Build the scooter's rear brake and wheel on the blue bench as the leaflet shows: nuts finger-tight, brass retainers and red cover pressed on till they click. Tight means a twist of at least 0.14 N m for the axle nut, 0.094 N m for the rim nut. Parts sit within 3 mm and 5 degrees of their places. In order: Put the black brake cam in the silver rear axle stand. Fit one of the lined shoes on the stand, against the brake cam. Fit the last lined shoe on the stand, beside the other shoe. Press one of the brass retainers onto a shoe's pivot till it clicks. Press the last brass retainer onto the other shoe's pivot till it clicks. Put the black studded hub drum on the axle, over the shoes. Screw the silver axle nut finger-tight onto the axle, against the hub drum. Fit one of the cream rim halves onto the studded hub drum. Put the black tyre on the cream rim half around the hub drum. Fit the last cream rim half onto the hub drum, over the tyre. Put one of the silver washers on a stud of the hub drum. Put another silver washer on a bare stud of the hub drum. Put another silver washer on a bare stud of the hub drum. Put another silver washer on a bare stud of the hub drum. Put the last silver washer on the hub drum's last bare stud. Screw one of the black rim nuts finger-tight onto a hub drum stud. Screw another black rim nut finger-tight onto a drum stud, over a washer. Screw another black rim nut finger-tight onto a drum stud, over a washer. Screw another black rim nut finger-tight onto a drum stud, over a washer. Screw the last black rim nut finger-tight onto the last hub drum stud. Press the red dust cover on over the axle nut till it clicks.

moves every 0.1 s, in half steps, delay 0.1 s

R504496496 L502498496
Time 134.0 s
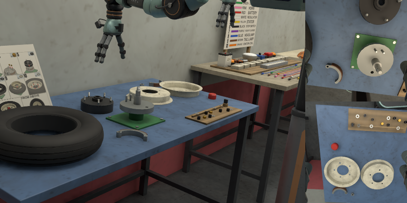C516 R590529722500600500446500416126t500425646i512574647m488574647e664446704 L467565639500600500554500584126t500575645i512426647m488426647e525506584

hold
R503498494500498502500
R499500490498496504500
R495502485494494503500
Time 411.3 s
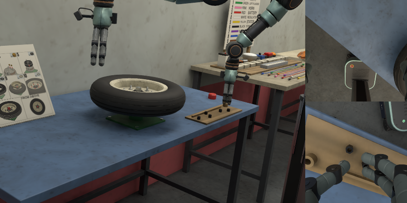C516 R599614699500600500479500402016t500482646i512516647m488516647e646491690 L466550553500600500500500600126t500575645i512426647m488426647e544491537

R517508508
R508502503
hold
hold
R500510498
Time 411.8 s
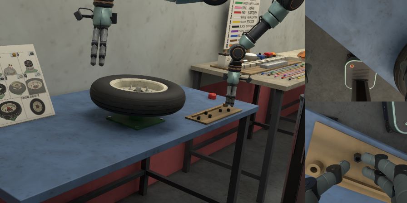C516 R601615700500600500480500402016t500482646i512516647m488516647e646492690 L466550553500600500500500600126t500575645i512426647m488426647e544491537

R500522498500498500500
R500528498
R500526498
R500518498
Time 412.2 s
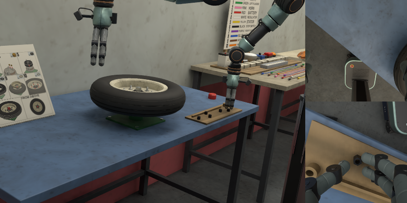C516 R601620700500600500481500402016t500482646i512516647m488516647e645497686 L466550553500600500500500600126t500575645i512426647m488426647e544491537

R502508498
hold
Rt500505500i500495500m500496500
Rm500495500
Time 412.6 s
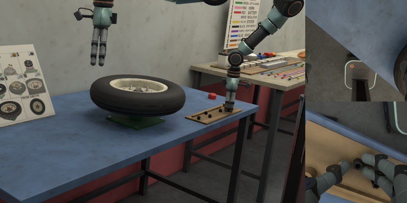C516 R601622700500600500481500402016t500483646i512516647m488516647e644498685 L466550553500600500500500600126t500575645i512426647m488426647e544491537

Rt500505500i500495500m500495500
Rt500505500i500494500m500495500
Rt500505500i500494500m500495500
Rt500501500i500494500m500495500
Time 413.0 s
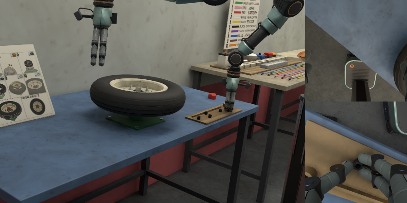C516 R601622700500600500481500402005t500488646i512510647m488511647e645498685 L466550553500600500500500600126t500575645i512426647m488426647e544491537

Ri500500499m500494499
Rt500505498i500496498m500497499
Rt500510496i500494497m500496498
Rt500511496
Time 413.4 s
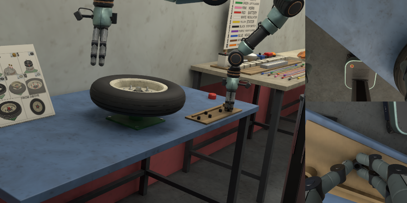C516 R601622700500600500481500402003t500488646i512508647m488508647e645498685 L466550553500600500500500600126t500575645i512426647m488426647e544491537

Rt500509496m500495497
Ri500493497m500494497
R500490498
R498482498
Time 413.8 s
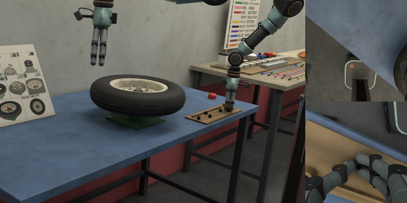C516 R601622700500600500481500402001t500490645i512508647m488509647e645498685 L466550553500600500500500600126t500575645i512426647m488426647e544491537

R487472493500494502500
R469464483500486500500i500492497
R443456470500474500500m500493497
R421448462500466500500t500509496
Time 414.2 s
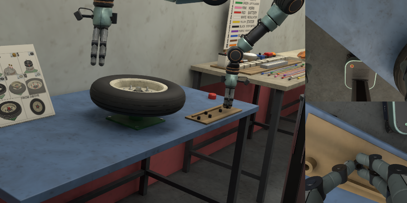C516 R596616698500600500487500401001t500490645i512508647m488509647e644495688 L466550554500600500500500600126t500575645i512426647m488426647e544491537

R410444457500462500500
R406444457500460500500
R406444457500460500500
R406444455500460500500
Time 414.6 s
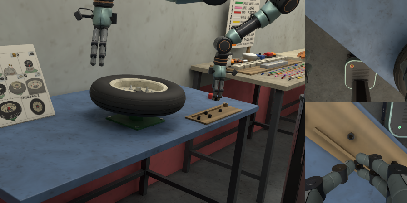C516 R578605689500600500515500401001t500490645i512508647m488508646e639497690 L466550553500600500500500600126t500575645i512426647m488426647e544491537

R408444455500460500500
R410444455500460500500t500510496i500491497m500492497
R408442455500460500500
R408444455500460500500
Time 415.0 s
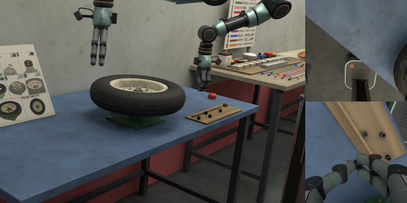C516 R558594680500600500542500409001t500490645i512508647m488508646e630505686 L466550553500600500500500600126t500575645i512426647m488426647e544491537

R408446455500460500500i500491496
R406450455500460500500
R404462455500462502500
R402472454500462502500
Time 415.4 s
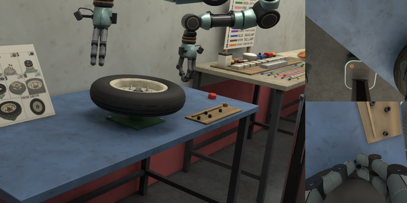C516 R539584672500600500566500425000t500490646i512507647m488508647e615516676 L466550553500600500500500600126t500575645i512426647m488426647e544491537

R400484452500460500500
R400494450502460500500
R402508451502462500500
R408518455502462500500
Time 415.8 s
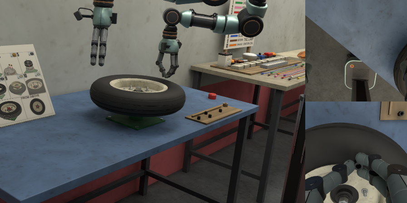C516 R517582662500600500584500446000t500490646i512507647m488508647e595522659 L466550553500600500500500600126t500575645i512426647m488426647e544491537

R429526465500468502500
R454528478500476502500
R483520490
hold
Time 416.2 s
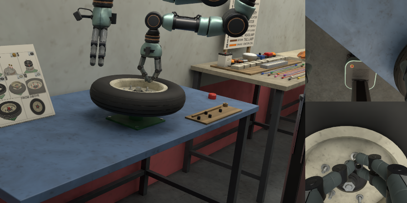C516 R504587656501600500594499465000t500490646i512507647m488508647e583522651 L466550553500600500500500600126t500575645i512426647m488426647e544492537

hold
R502496498
R500498498
R500502498498500496500
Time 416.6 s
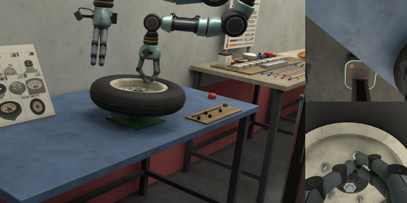C516 R504588656500600500594500465000t500490646i512507647m488508647e583522651 L466550553500600500500500600126t500575645i512426647m488426647e544491537

R502506500497500492500
R502506500497500492500
R500506500497500492500
R502506500
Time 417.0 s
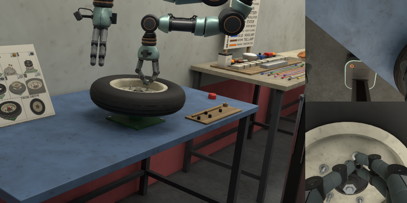C516 R504589656505600498594495465000t500490646i512507647m488508647e579520651 L466550553500600500500500600126t500575645i512426647m488426647e544491537

R502508500
R504508498
R502506498500500500500
R502506498
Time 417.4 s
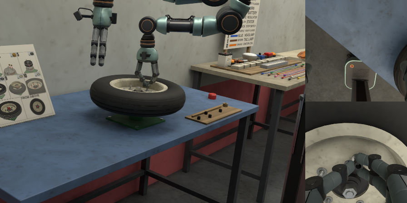C516 R504591656507600497593493465000t500490646i512507647m488508647e579520651 L466550553500600500500500600126t500575645i512426647m488426647e544492537

R502508498
R502508498
R502506498
hold
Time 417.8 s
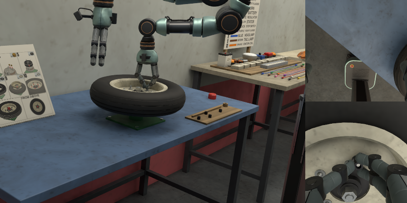C516 R504593656507600497593492465000t500490646i512507647m488508647e578520650 L466550553500600500500500600126t500575645i512426647m488426647e544491537

R502500498
hold
hold
R504500500502524502500
R504500500505550507500
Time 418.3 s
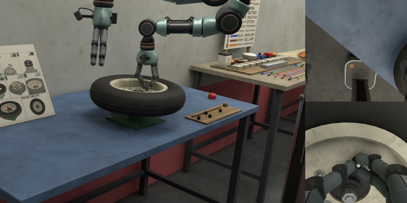C516 R504594656507600497593493464000t500491645i512507647m488508647e578520650 L466550553500600500500500600126t500575645i512426647m488426647e544491537

R506500499507562509500
R506500499507566509500
R506502499504586504500
R504502500502606502500
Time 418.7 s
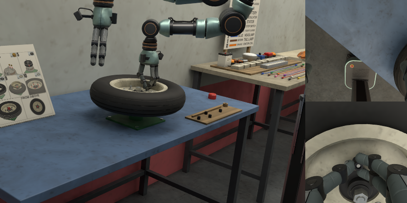C516 R504594656501600500568500427000t500490646i512507647m488508647e582522650 L466550553500600500500500600126t500575645i512426647m488426647e544491537

R504500498500618500500
R504500498500618500500
R504502498500622500500
R504500498500620500500
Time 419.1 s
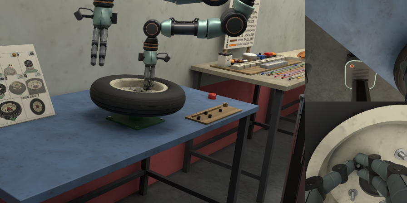C516 R505594656500600500494500400000t500490646i512507647m488508646e583522650 L466550553500600500500500600126t500575645i512426647m488426647e544491537

R504500498500622500500
R502500496500620500500
R502500496502620500500
R502500496502620500500
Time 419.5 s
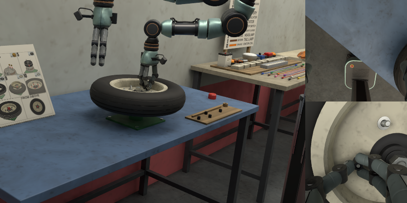C516 R505594656501600500420500439000t500490646i512507647m488508646e584522650 L466550553500600500500500600126t500575645i512426647m488426647e544491537

R500500498500618500500
R500500498500620502500
R500500498500622502500
R500500498502620500500
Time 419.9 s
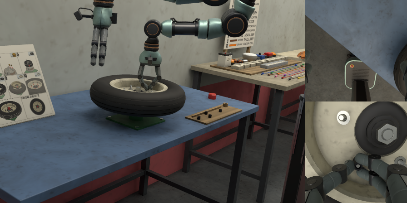C516 R505594655500600500402500519000t500490646i512507647m488508646e584522650 L466550553500600500500500600126t500575645i512426647m488426647e544491537

R500500498500620500500
R498500498500620500500
R498500500500622500500
R500500500502620500500
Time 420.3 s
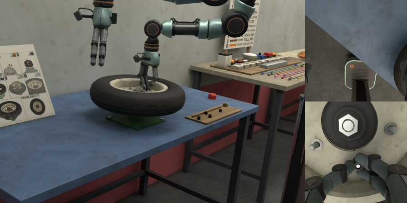C516 R505594655500600500449500586000t500490646i512507646m488508646e583522650 L466550553500600500500500600126t500575645i512426647m488426647e544491537

R500500500502622500500
R500500502500620500500
R500500502500620500500
R500500502500620500500
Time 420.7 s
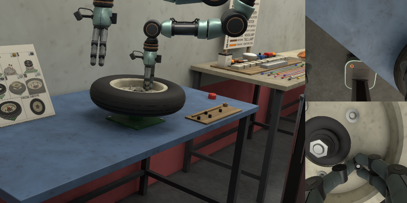C516 R504594655500600500532500595000t500490646i512507647m488508646e583522649 L466550553500600500500500600126t500575645i512426647m488426647e544491537

R500500502502618500500
R502500502500620500500
R502500502500618500500t500509496i500494498m500494498
R502500502500580500500t500504498i500497499m500497499
